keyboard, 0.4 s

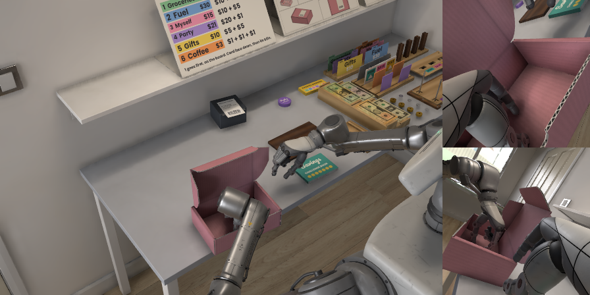R 168 1091 1188, -46 86 -23, -84 -50 -20, 19, tips 15 27 135, 16 75 136, 7 47 80, -11 43 72. L 14 1179 1054, 0 100 0, 5 0 -100, 20, tips 14 -24 134, 16 -74 135, 7 -47 80, -11 -43 71. Base. Camera 1198, -2 63 77, 100 3 0

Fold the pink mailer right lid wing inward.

R> d6 w7 i2 q3 j2 x1 L> x1 thumb 0 -1 -1 index -1 -2 0
